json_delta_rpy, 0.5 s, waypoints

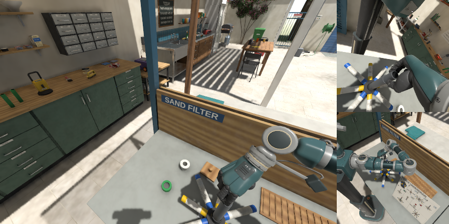R 274 -231 309, -2 4 -100, -32 95 5, 20, tips 15 29 124, 22 65 128, 4 63 128, -10 40 66, -22 39 60. Base. Camera 137 -18 769, 79 -11 -61, -14 -99 0

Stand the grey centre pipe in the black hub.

{"arm": {"position": {"x": 2.5, "y": -4.4, "z": -16.9}, "rotation": {"roll": 1.2, "pitch": 0.7, "yaw": 0.0}, "grip": 0.05, "thumb": {"thumb_x": 0.0, "thumb_y": 9.8, "thumb_z": -2.5}, "index": {"index_x": -0.4, "index_y": -3.8, "index_z": -0.7}, "middle": {"middle_x": 0.5, "middle_y": -5.3, "middle_z": -2.0}, "ring": {"ring_x": 0.0, "ring_y": 0.0, "ring_z": 0.1}, "little": {"little_x": 1.0, "little_y": 0.1, "little_z": -0.4}}, "base": {"forward": -0.1, "left": -0.1, "turn_left": 0.0}}
